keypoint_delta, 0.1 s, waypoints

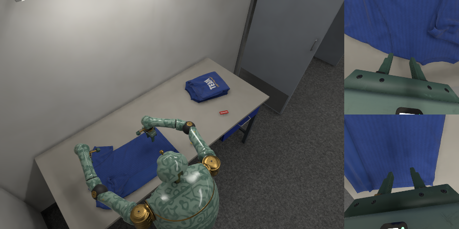R -201 1452 954, 1 100 -1, -70 1 71, 45. L -597 1433 724, 0 100 -1, 31 -1 -95, 45. Base. Camera 2342, -2 77 63, 100 3 0

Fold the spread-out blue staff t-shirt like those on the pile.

R500501500499499501500499502 L500501501500501501499501500 B527497485
